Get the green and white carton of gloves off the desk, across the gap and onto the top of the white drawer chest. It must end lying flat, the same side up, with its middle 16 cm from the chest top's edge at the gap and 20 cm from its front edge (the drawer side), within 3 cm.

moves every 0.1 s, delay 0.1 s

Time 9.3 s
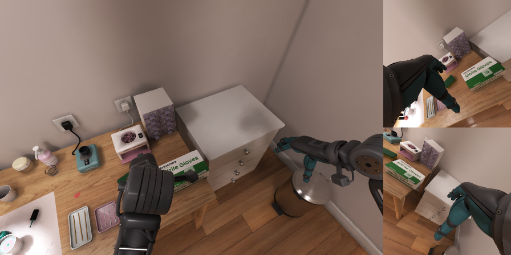C551 R581632317500600500454500589096t515488623i521606624m504606625r487607622e632630229 L476627301500600500546499411096t515512623i521394624m504394625r487393622e458643222

hold
B505500500
B518500500
B533500500
B542500500
B540500500
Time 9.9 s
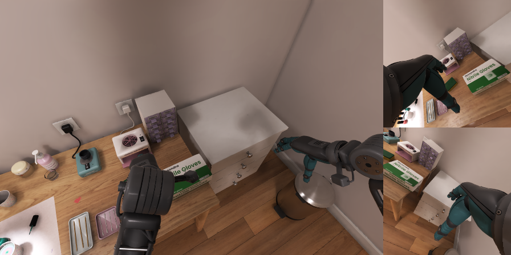C551 R576628328500600500454500589096t515488623i521606624m504606625r487607622e626627240 L470624312500600500546500411096t515512623i521394624m504394625r487393622e453639233

B528500500
hold
hold
hold
hold
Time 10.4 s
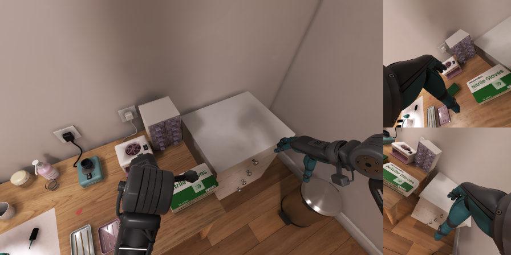C551 R579627317500600500455500589096t515488623i521606624m504606625r487607622e629625229 L474622301500600499546499411096t515512623i521394624m504394625r487393622e456638223

hold
hold
hold
hold
hold
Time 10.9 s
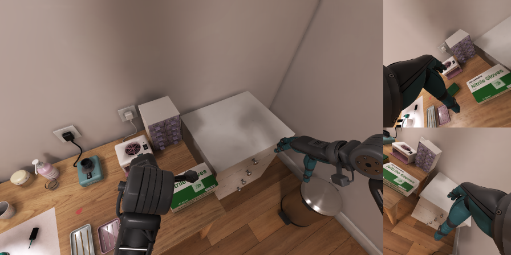C551 R579626317500600500455500589096t515488623i521606624m504606625r487607622e629625230 L473622302500600500546500411096t515512623i521394624m504394625r487393622e456638223

Rt500498500i500503499m500501500
Rt500492496i500510495m500506497r500503499
Rt499484492i500517490m500514492r500510494
Rt501480487i500520485m500519487r500516489
Rt500483487i500517487m500517486r500517487
Ri500511490m500511490r500511491
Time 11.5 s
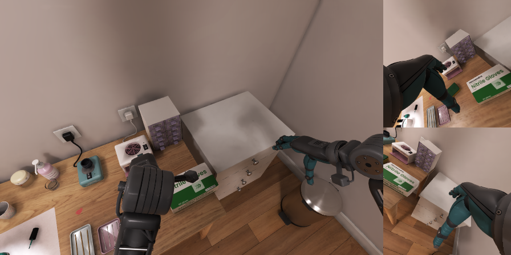C551 R579627317500600500455500589096t515470613i521623615m504622616r487619614e629625230 L473622302500600500546499411096t515512623i521394624m504394625r487393622e456638223

Rt499496496i500504495m500506495r500509492
Rt498499498
Rt500500499r500504497
R496503501t501500499 L496500498
R489507503 L491500495e489501497
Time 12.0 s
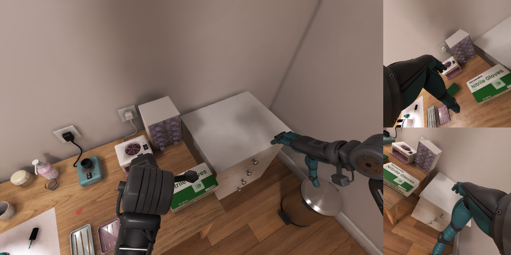C551 R579627317500600500455500589096t514464606i521629607m504630608r487631604e629625230 L473622302500600500546500411096t515512623i521394624m504394625r487393622e455638223

R478514506 L481500490e486504493
R467520509 L472500486e491508487
R459525510 L469500484e495509485
R456527509 L472500485e496508486
R454528508 L478500489e497505490
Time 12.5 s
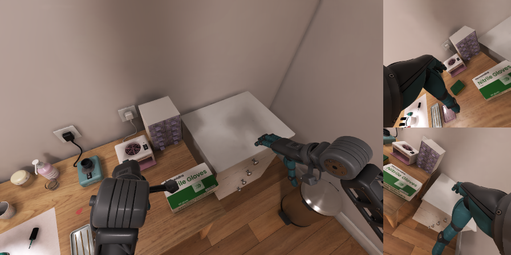C551 R561635321500600500454500589096t515464606i521629607m504631608r487631604e628623239 L459621294501600500546500411096t515512623i521394624m504394625r487393622e449640215

R453528507 L486500493e498503494
R453527505500499500500 L493500497
R452528503
R452528502
R452527500
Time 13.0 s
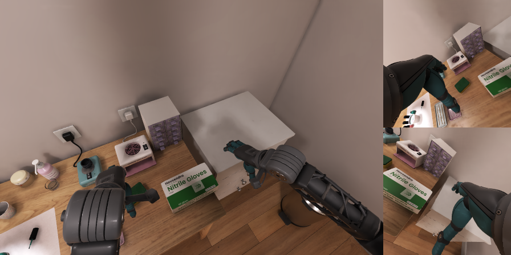C551 R538651325501600500455501589096t515464606i521629607m504631608r487631604e619630255 L455622293500600500546500411096t515512623i521394624m504394625r487393622e450642215

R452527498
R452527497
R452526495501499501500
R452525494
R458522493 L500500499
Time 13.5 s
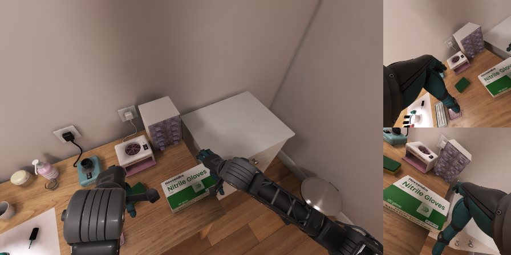C551 R510667324500600500454500589096t515464606i521629607m504631608r487631604e599642260 L455622293500600500546500411096t515512623i521394624m504394625r487393622e450642215

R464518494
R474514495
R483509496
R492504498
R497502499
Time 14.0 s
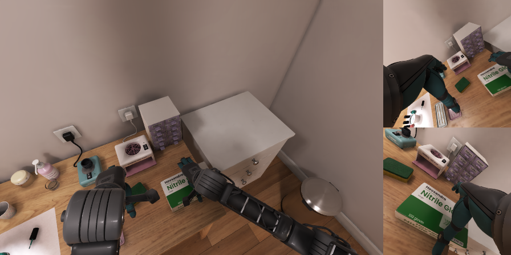C551 R495672321500600500454500589096t515464606i521629607m504631608r487631604e587644259 L454621291500600500546500411096t515512623i521394624m504394625r487393622e449641214

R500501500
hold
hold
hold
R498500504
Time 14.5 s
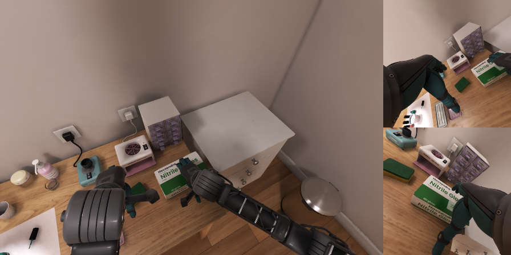C551 R497674322500600500454500589096t515464606i521629607m504631608r487631604e588645259 L455622293500600500546500411096t515512623i521394624m504394625r487393622e450642215

R496500510
R491500518500499500500
R488501523
R488501524500499500500
R490501521
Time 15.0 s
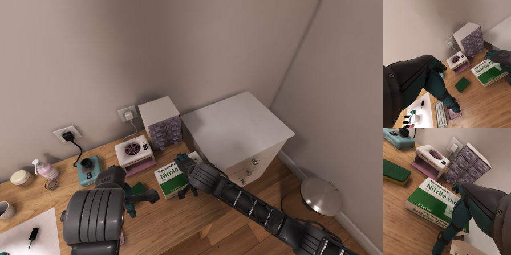C551 R492674331500600500453500588096t515464606i521629607m504631608r487631604e582645265 L455622293500600500546500411096t515512623i521394624m504394625r487393622e450642215

R493501515500499499500
R495500510
hold
R499500501
hold
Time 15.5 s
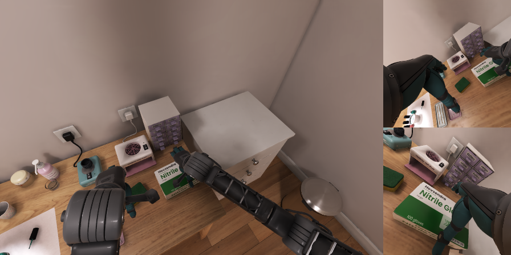C551 R490674336501600500452501588096t515464606i521629607m504631608r487631604e579644268 L455622293500600500546500411096t515512623i521394624m504394625r487393622e450642215

hold
R499506500t500504504i500495504m500494504r500495505
R498511501500500501500t500504505
R498516500i500495504m500495504r500495504
R498517500t500503503i500496504m500496504r500494504
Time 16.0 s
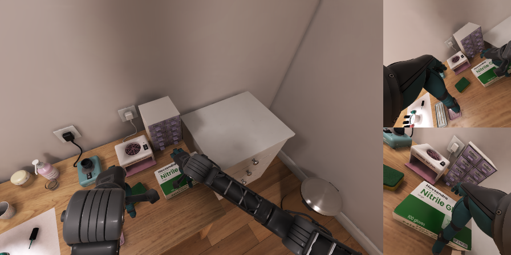C551 R489678336500600500452500588096t515468610i521625611m504625612r487626609e578644267 L455622293500600500546500411096t515512623i521394624m504394625r487393622e450642215

R499514500t500503502i500496503m500496503r500495504
R499508501t500504503i500496504m500495504r500496504
R500504501i500495504m500495504r500496503
R500501500t500503502i500495504m500496504r500495504
Rt500503501i500493504m500495503r500494504
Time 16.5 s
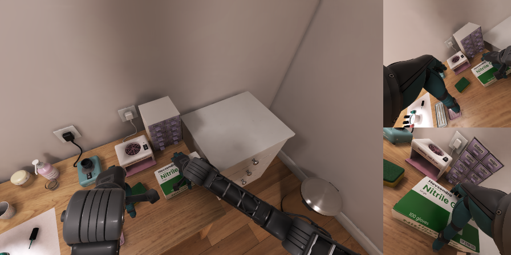C551 R489682336500600500452500588096t515473614i521618617m504618619r487618615e578645266 L455622293500600500546500411096t515512623i521394624m504394625r487393622e450642215

Rt500503502i500498501m500495504r500495503
Rt500504502m500494503r500494503
Rt500504502m500495503r500495503
Rt500504503m500499500r500501500
Rt500503501i500497501m500498500r500499500
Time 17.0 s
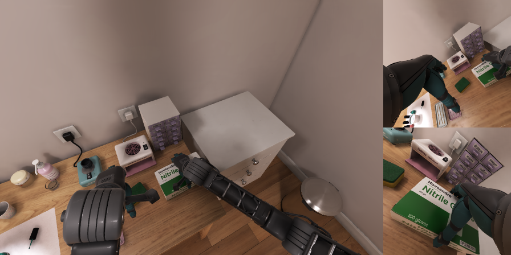C551 R489682336500600500452500588096t515477617i521617618m504613622r487614618e578645266 L455622293500600500546500411096t515512623i521394624m504394625r487393622e450642215

Rt500508503i500494503m500496501r500497501
Rt500513504i500491503m500493501
Rt500513504i500492503
Rt499514505i500492503m500492502
R500499500r500497501
R500495501t499512504
R501489502
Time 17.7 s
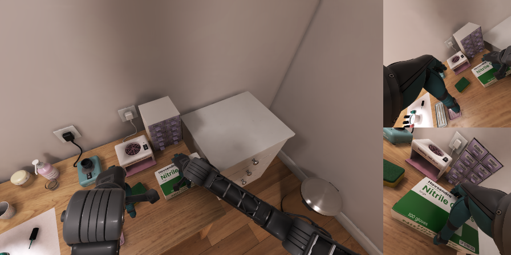C551 R489682336500600499452500588096t516481619i521613619m504612622r487612618e578645266 L455622293500600500546500411096t515512623i521394624m504394625r487393622e450642215

R504478507
R510472515
R519473526501500500500
R527481535t497511503i500492503 L500500501
R531490540
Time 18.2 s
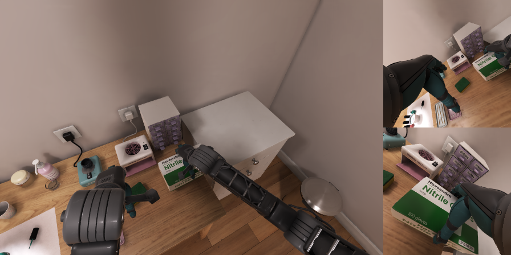C551 R495669345500600500452500588096t516481619i521613619m504612622r487612618e580640271 L454621291500600500546500411096t515512623i521394624m504394625r487393622e449641214

R532497542
R532500543500501500500
R533500543
R533499542
R533499542501501499500t497510503m501492502r501496501
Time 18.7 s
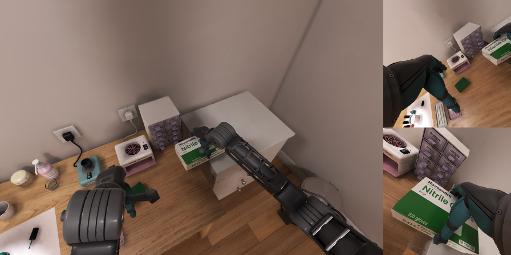C551 R512669367499600500452500588096t515481619i521613619m504612622r487613618e585634279 L454621291500600500546500411096t515512623i521394624m504394625r487393622e448641214

R532500542
R532500542
R533499542500501500500
R533500542
R531503541
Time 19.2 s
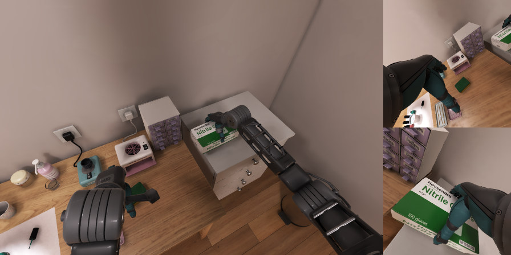C551 R529670389500600500453500588096t515481619i521613619m504612623r488612618e584626289 L454621291500600500546500411096t515512623i521394624m504394625r487393622e448641214

R529508538
R523514529
R516519519501501499500
R508518510t498509503r500497501
R502513504
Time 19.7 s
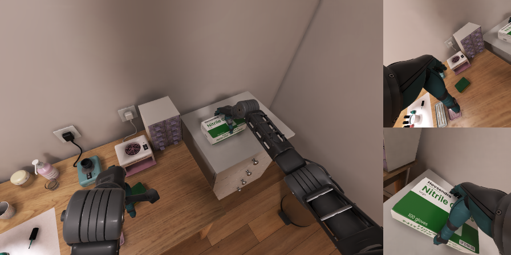C551 R542679404500600500454500589096t515480619i521613619m504612623r488612618e579620297 L455622293500600500546500411096t515512623i521394624m504394625r487393622e450642215

R500506501
hold
hold
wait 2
Rt499510503i499494503r500496501
R498500502
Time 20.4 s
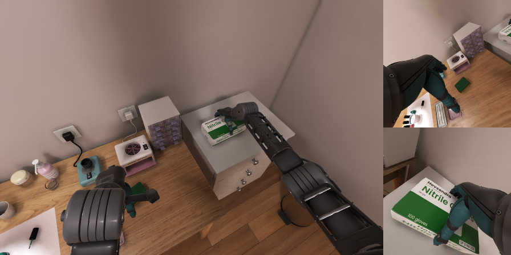C551 R540680403500600500454500589096t515480619i521612620m504612623r488612618e577619296 L454621291500600500546500411096t515512623i521394624m504394625r487393622e448641214

R497501503
R495501503
R496501503
R496502503
R496502503
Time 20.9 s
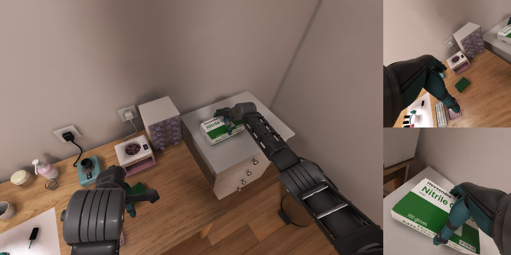C551 R538681404500600500454500589096t515480619i521613620m504612623r488612618e574618298 L454621291500600500546500411096t515512623i521394624m504394625r487393622e448641214

R497503502
R500504501
R501505500
R500499500
R500498499
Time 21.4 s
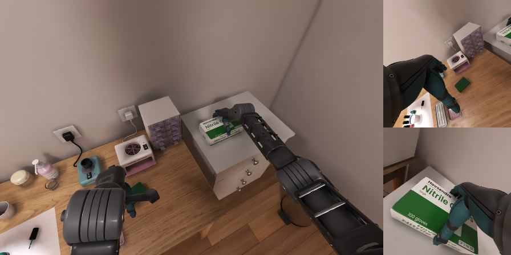C551 R537683405499600501454499589096t515480619i521613620m504611623r488611618e572617298 L454621292500600500546500411096t515512623i521394624m504394625r487393622e448641214

hold
hold
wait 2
R500500501t499507502i500494502m500494501r500497501
Rt499503501i500498501m500498501r500499501
R500500500t500499499i500501499m500501499r500501499
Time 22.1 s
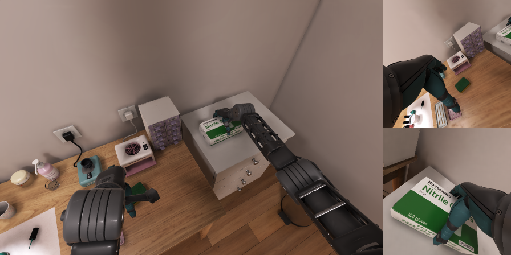C551 R537683405500600501454499589096t516480619i521613620m504612623r488612618e573617298 L454621291500600500546500411096t515512623i521394624m504394625r487393622e448641214

Rt496497498i500503498m500503498r500503498
Rt500495497i500504497m500504497r500504497
Rt504489492i500511491m500512490r500510492
Rt501490492i500508493r500510493
Rt499495496i500505496m500508494
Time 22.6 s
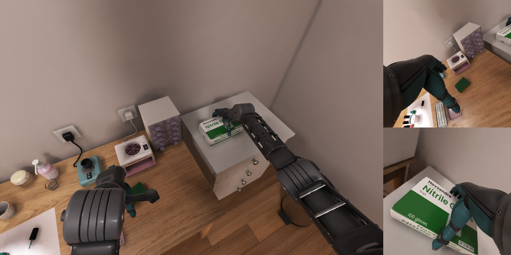C551 R539684406500600500454499589096t517467610i521624611m504624613r487623610e574619299 L455622293500600500546500411096t515512623i521394624m504394625r487393622e450642215

R500499500m500502499
R500494500t499502502
R500486500r500501500
R501473498
R503461495
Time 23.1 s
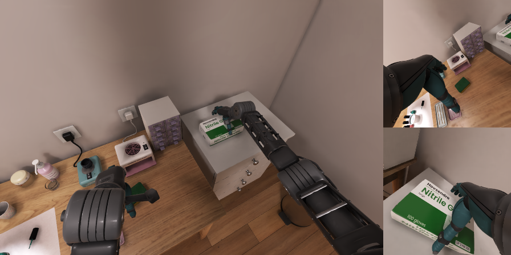C551 R537676404500600500454500589096t515469612i521624612m504625613r487625610e576618297 L454621291500600500546500411096t515512623i521394624m504394625r487393622e448641214

R508456485
R512459476
R514469472
R513478473
R510486479499499501500
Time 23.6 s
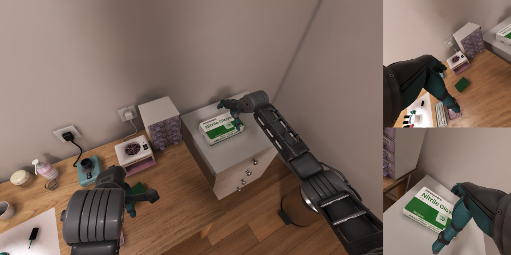C551 R545659394501600501454499589096t515469612i521624612m504625613r487625610e594623291 L455622293500600500546499411096t515512623i521394624m504394625r487393622e450642215

R507492487
R503496494
hold
R500500500
hold
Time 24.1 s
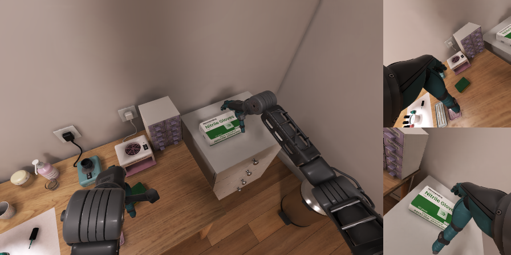C551 R547656390500600500454499589096t515469612i521624612m504625613r487625610e598623288 L455622293500600500546500411096t515512623i521394624m504394625r487393622e450642215

hold
hold
hold
hold
hold
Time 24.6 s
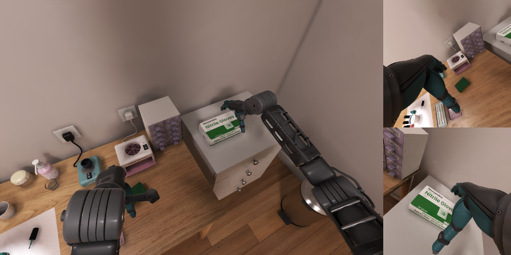C551 R547656390500600500454500589096t515469612i521624612m504625613r487625610e598623288 L455622293500600500546500411096t515512623i521394624m504394625r487393622e450642215

hold
hold
hold
hold
hold
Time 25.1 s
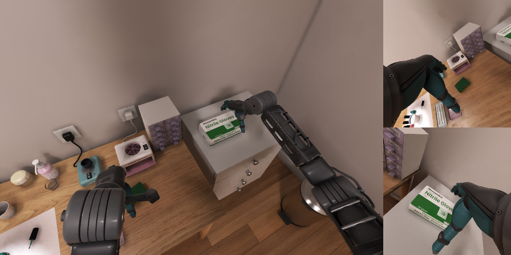C551 R547656390500600500454500589096t515469612i521624612m504625613r487625610e598623288 L455622293500600500546500411096t515512623i521394624m504394625r487393622e450642215

done
